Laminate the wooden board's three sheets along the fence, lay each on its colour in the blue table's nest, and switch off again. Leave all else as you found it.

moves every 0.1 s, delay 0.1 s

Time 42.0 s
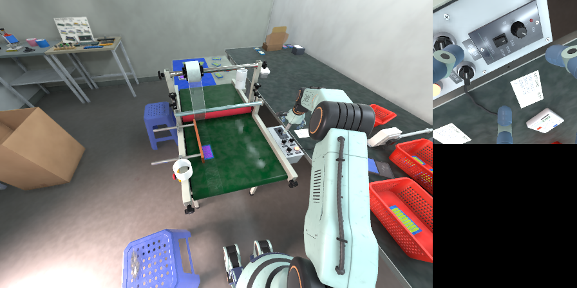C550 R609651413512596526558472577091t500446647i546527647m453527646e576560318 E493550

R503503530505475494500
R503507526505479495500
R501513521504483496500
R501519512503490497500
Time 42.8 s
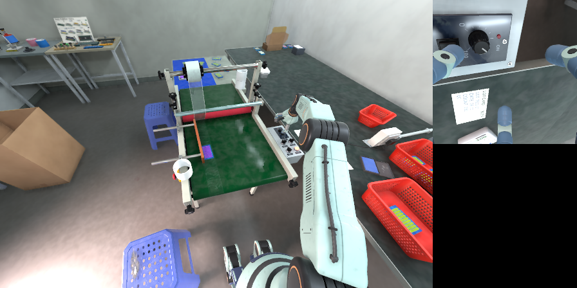C550 R610660428508592538520461590091t500447647i546527647m453527646e579579324 E493550

R500513501t500498500
hold
R500508501t500493500
R500497502t500491501
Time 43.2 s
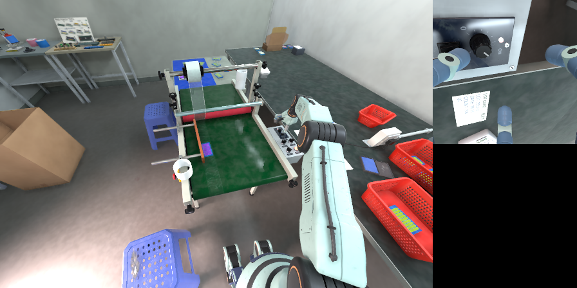C550 R610662428508592537520462590087t500453646i546527647m453527646e580582325 E493550

R500485501t500489501
R495474496502501501500t500491501
R489469489501502501500t500499500
R478473479501504502500t500503500
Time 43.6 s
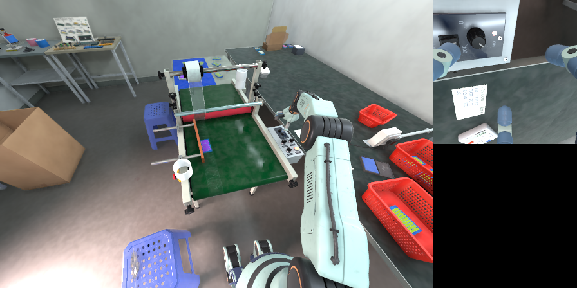C550 R608654426508592538521461590094t500442647i546527647m453527646e579576323 E493550

R468479470501505504500
R463483464501505504500
R462485463500506504500t500501500
R462486463500506505500
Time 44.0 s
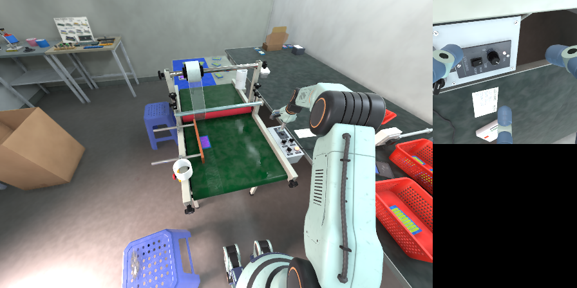C550 R594645413507591540529460587092t500445647i546527647m453527646e571551315 E493550

R462486463500506505500
R463486462500506505500
R462486463500506505500
R462486463500506505500
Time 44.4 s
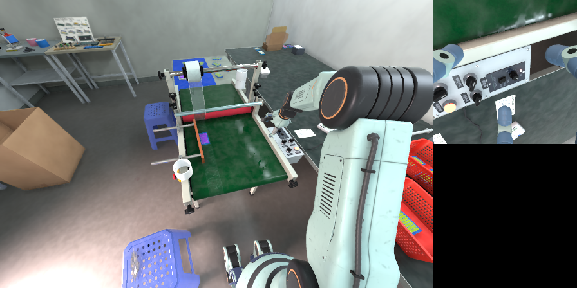C550 R580639399504591541539461583092t500446647i546527647m453527646e562534302 E493550

R462486464500505504500
R462486464500505504500
R464486465500506505500
R471489472500505504500
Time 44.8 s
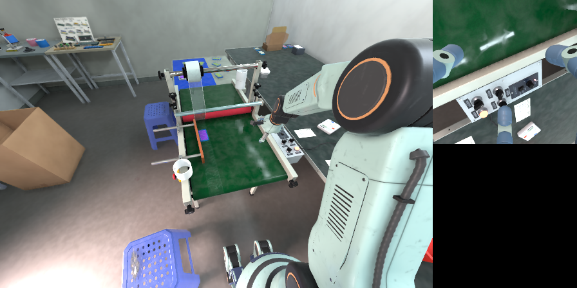C550 R561632381502591542549462578092t500446647i546527647m453527646e555522289 E493550

R479493481500503502500
R489497490
R497499497499500501500
hold
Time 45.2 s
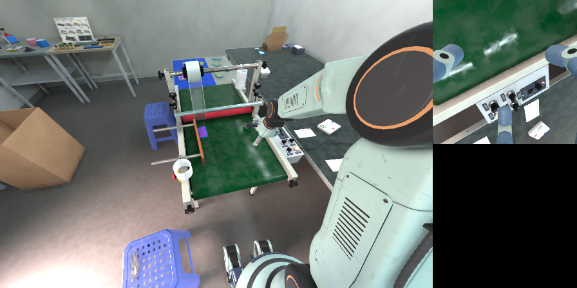C550 R554629373501590543554464576092t500446647i546527647m453527646e552517280 E493550

hold
hold
hold
hold
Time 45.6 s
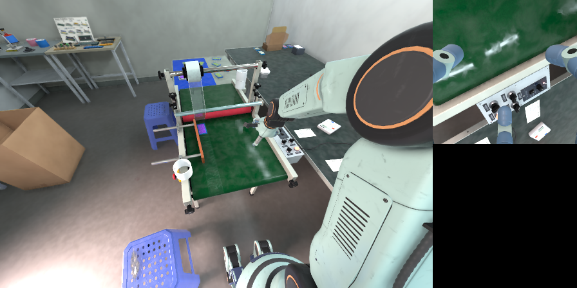C550 R554629373500591542554464576092t500446647i546527647m453527646e552517280 E493550

hold
hold
hold
hold
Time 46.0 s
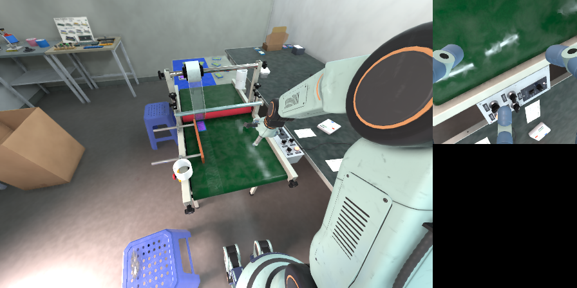C550 R554629373500591542554464576092t500446647i546527647m453527646e552517280 E493550

hold
hold
hold
hold
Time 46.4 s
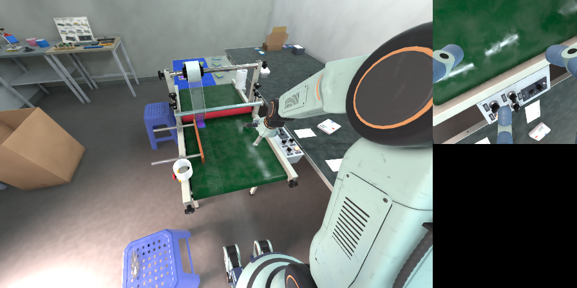C550 R554629373500591542554464576092t500446647i546527647m453527646e552517280 E493550

hold
hold
hold
hold
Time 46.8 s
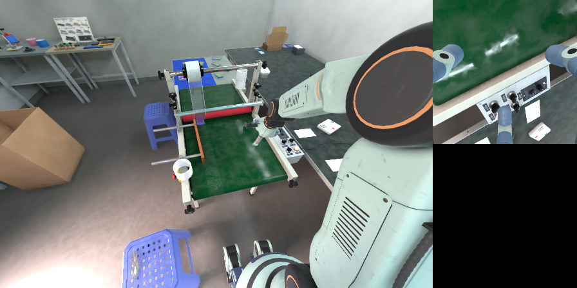C550 R554629373500591542554464576092t500446647i546527647m453527646e552517280 E493550

hold
hold
hold
hold
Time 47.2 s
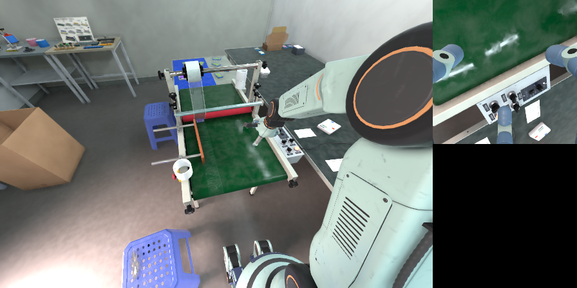C550 R554629373500591542554464576092t500446647i546527647m453527646e552517280 E493550

hold
hold
hold
hold
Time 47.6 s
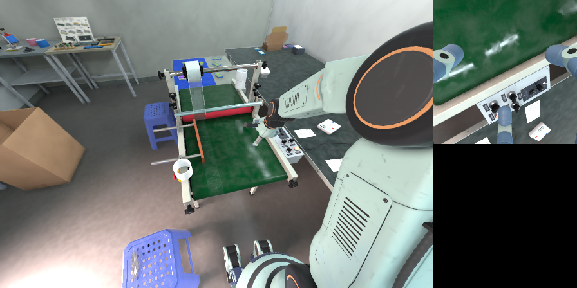C550 R554629373500591542554464576092t500446647i546527647m453527646e552517280 E493550

hold
hold
hold
hold
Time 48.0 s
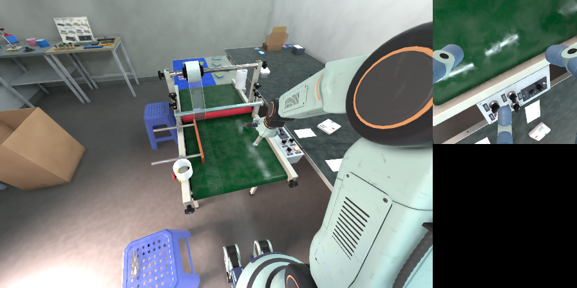C550 R554629373500591542554464576092t500446647i546527647m453527646e552517280 E493550

hold
hold
B497498500
B492495499
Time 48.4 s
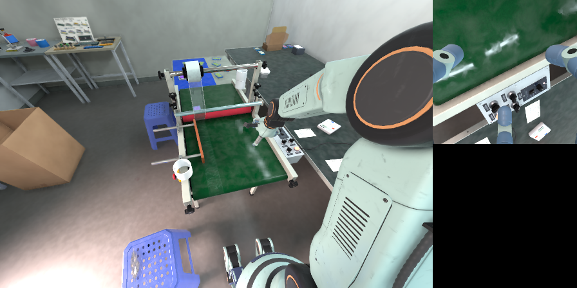C550 R554629373500591542554464576092t500446647i546527647m453527646e552517280 E493550

B485492498
R501499499 B479488497
B473485497
B468482497
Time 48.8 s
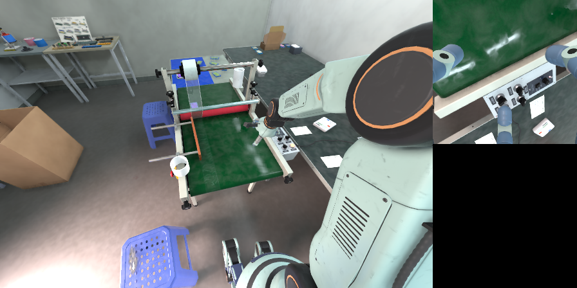C550 R554629373500591542554464576092t500446647i546527647m453527646e551517282 E493550

B463479496
B458476495
B454474494
B450471494
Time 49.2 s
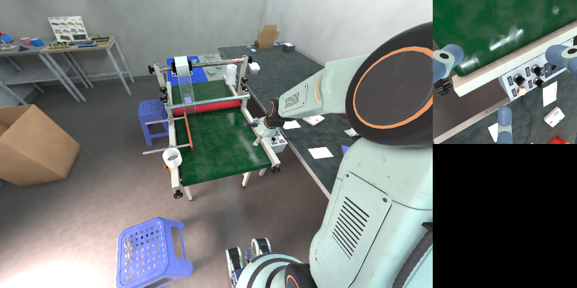C550 R554629373500591542554464576092t500446647i546527647m453527646e550517283 E493550

B447469494
B443468493
B441467493
B440466493
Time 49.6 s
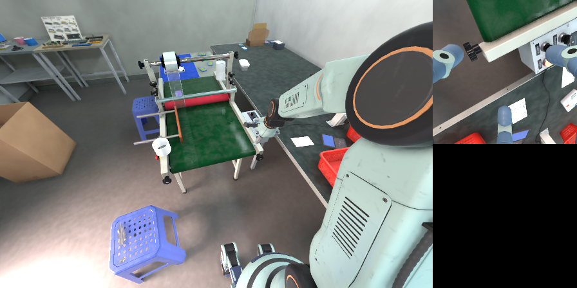C550 R554629374500591542554464576092t500446647i546527647m453527646e549517283 E493550

B439465493
B437464492
B438465492
B439466493
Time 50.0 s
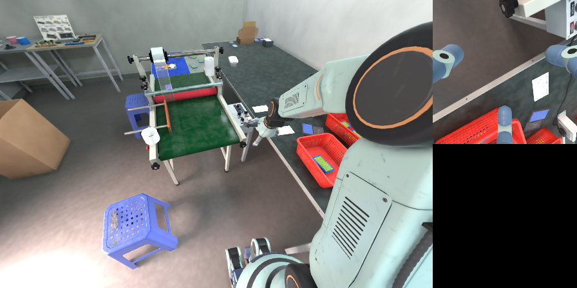C550 R554629374500591542554464576092t500446647i546527647m453527646e549517284 E493550

B440466493
B441466493
B444468494
B448470494
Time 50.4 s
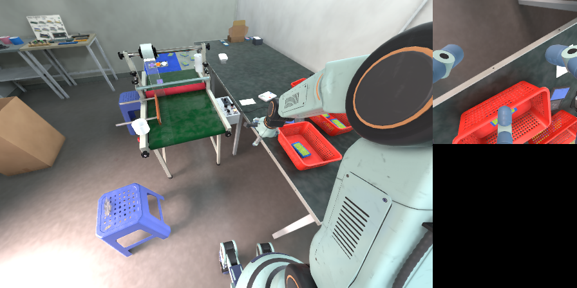C550 R554629374500591542554464576092t500446647i546527647m453527646e549517284 E493550

B452473494
B454474494
B458476495
B463479496
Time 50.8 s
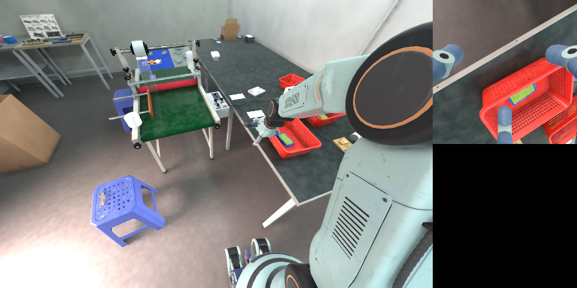C550 R554629374500591542554464576092t500446647i546527647m453527646e550517283 E493550

B469482497
B475485497
B480489497
B485492498
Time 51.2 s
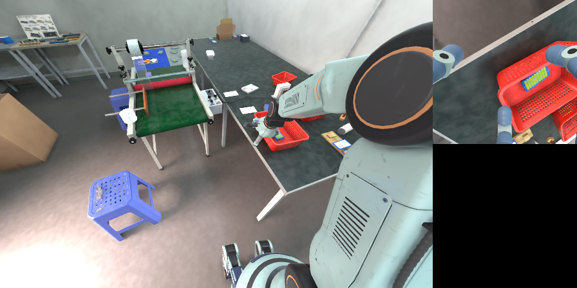C550 R554629374500591542554464576092t500446647i546527647m453527646e551517281 E493550

B491495499
B497497499
B502496495
B505491487
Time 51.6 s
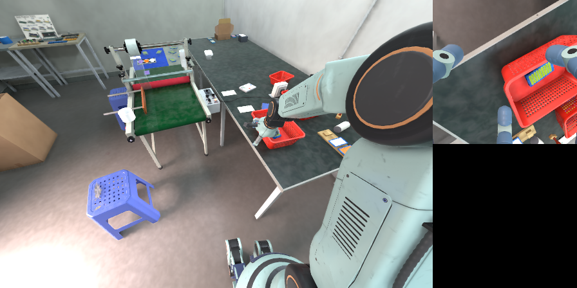C550 R554629374500591542554464576092t500446647i546527647m453527646e552517280 E493550

B507484478
B509478471
B511473464
B512470459
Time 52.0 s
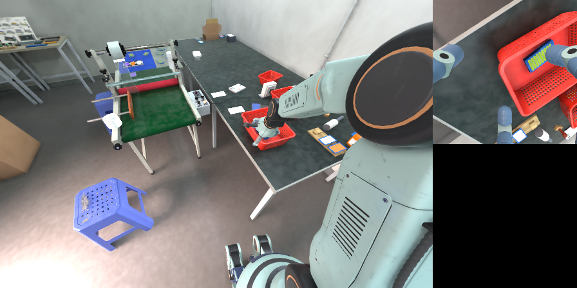C550 R554629374500591542554464576092t500446647i546527647m453527646e552517281 E493550

B513467456
B514465453
B515464451
B514465452
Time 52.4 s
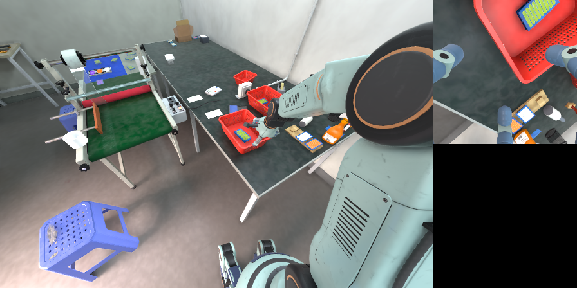C550 R554629374500591542554464576092t500446647i546527647m453527646e549517279 E493550

B513467455
B513469457
B512472462
B510477468
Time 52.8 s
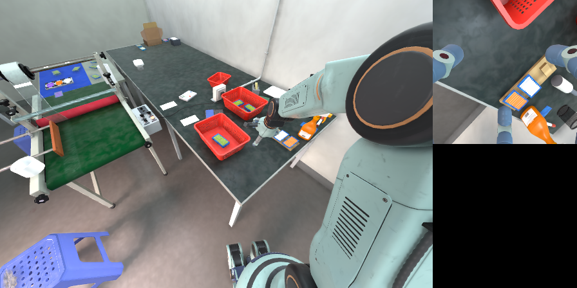C550 R554629374500591542554464576092t500446647i546527647m453527646e552517280 E493550

B507482476
B505488484
B502494492
hold
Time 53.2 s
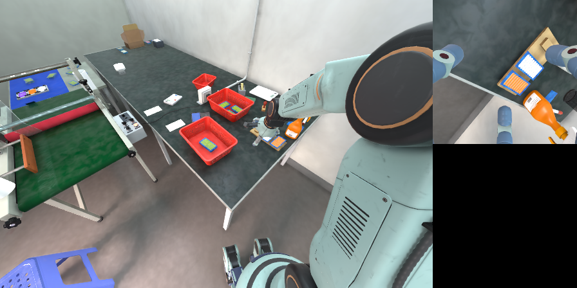C550 R554629374500591542554465576092t500446647i546527647m453527646e551517280 E493550

hold
hold
hold
hold
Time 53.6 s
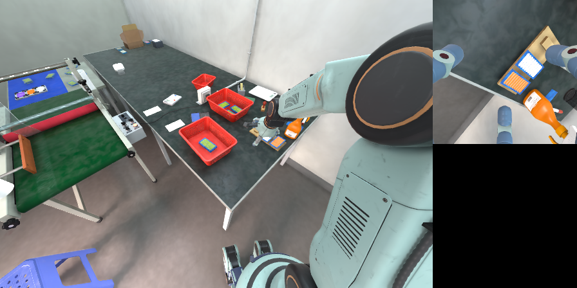C550 R554629374500591542554464576092t500446647i546527647m453527646e552517280 E493550

hold
hold
hold
R505503511499499500500t500495500i505503500m496503500
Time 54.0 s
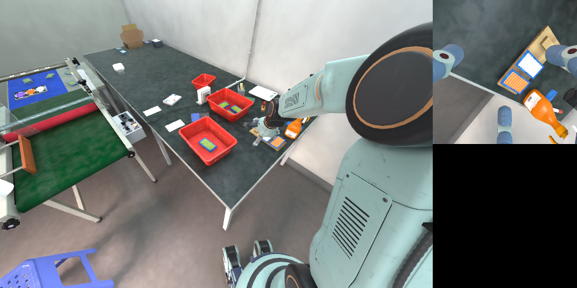C550 R554629374500591542554464576092t500446647i546527647m453527646e552517280 E493550

R511507523497499501500t500483500i515509500m485509500
R516511534496498502500t500472500i524514500m477514501
R520513541496497502500t500478500m480511500
R522516542497496503500t500489499i511506499
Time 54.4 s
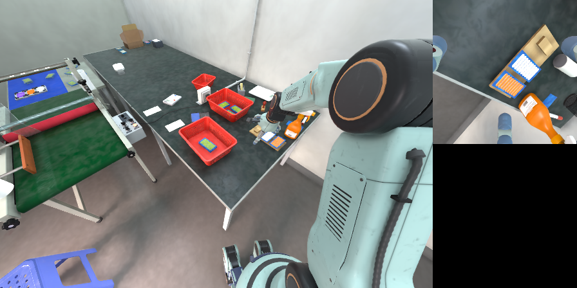C550 R559633385498593538552469579135t500424648i565538648m435538648e554522289 E493550

R522518541498495504500
R523521540499494505500
R523524538499494505500
R523527536500493505500
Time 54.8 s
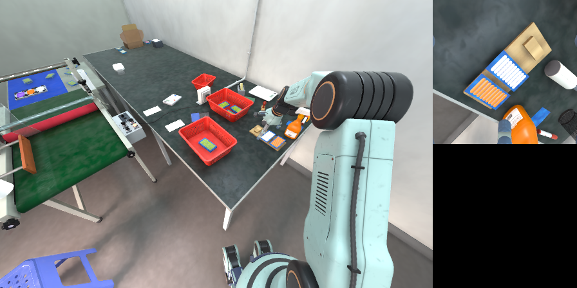C550 R569641402489594533548476585142t500418647i571541647m429541647e561537306 E493550

R523529534501492506500
R523531531503492506500
R522531528503492506500
R518526522503493505500
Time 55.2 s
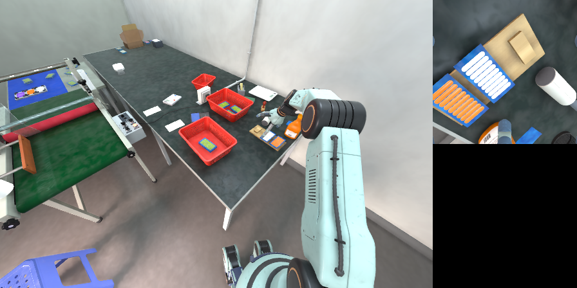C550 R578654417477592532539479590142t500418647i571541647m429541647e571559319 E493550

R512519515503495504500
R506508508
hold
hold
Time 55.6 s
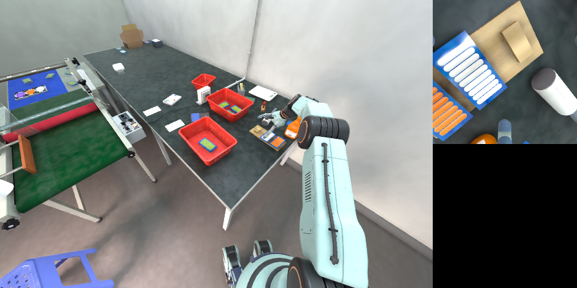C550 R583661422471590532534479591142t500418647i571541647m429541647e577576324 E493550

R500500500
hold
hold
hold
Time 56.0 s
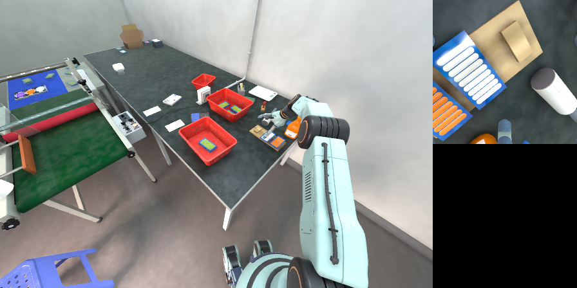C550 R583661422471590532535478591142t500418647i571541647m429541647e577576324 E493550

hold
hold
hold
hold
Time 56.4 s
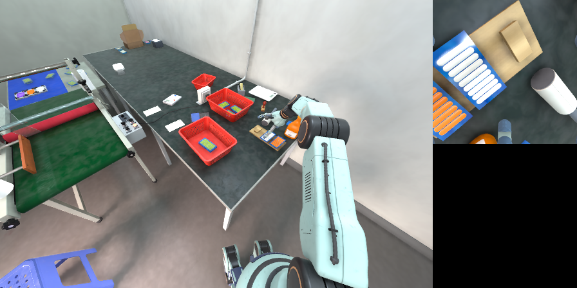C550 R583661422471590533535478591142t500418647i571541647m429541647e577576324 E493550

hold
hold
R499511501
R498521502
